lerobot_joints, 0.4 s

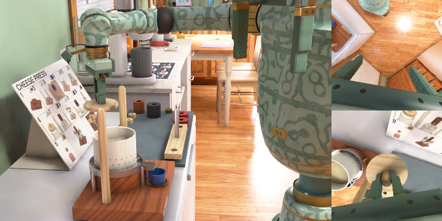R joints 90 47 -84 80 -130 112 -5, 542 -315 1051, 0 0 -100, 3 -100 0, 21. L joints 140 52 -115 92 161 -126 86, 450 325 1269, 0 0 -100, -9 100 0, 110. Torso joints 387. Base. Camera 809 796 1375, -37 -88 -31, -92 39 -1
{"right_j1.pos": 90.0, "right_j2.pos": 46.7, "right_j3.pos": -83.8, "right_j4.pos": 80.1, "right_j5.pos": -130.4, "right_j6.pos": 112.4, "right_j7.pos": -5.2, "right_grip.pos": 19, "left_j1.pos": 139.8, "left_j2.pos": 52.0, "left_j3.pos": -114.9, "left_j4.pos": 92.2, "left_j5.pos": 161.2, "left_j6.pos": -125.9, "left_j7.pos": 86.4, "left_grip.pos": 100, "t1.pos": 387.4, "forward.pos": 0.0, "left.pos": 0.0, "turn_left.pos": 0.0}

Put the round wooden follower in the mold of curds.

{"right_j1.pos": 95.5, "right_j2.pos": 29.8, "right_j3.pos": -85.6, "right_j4.pos": 64.4, "right_j5.pos": -130.1, "right_j6.pos": 115.2, "right_j7.pos": -9.0, "right_grip.pos": 0, "left_j1.pos": 139.9, "left_j2.pos": 52.1, "left_j3.pos": -114.9, "left_j4.pos": 92.2, "left_j5.pos": 161.2, "left_j6.pos": -125.9, "left_j7.pos": 86.4, "left_grip.pos": 100, "t1.pos": 387.4, "forward.pos": 0.0, "left.pos": 0.1, "turn_left.pos": 0.0}
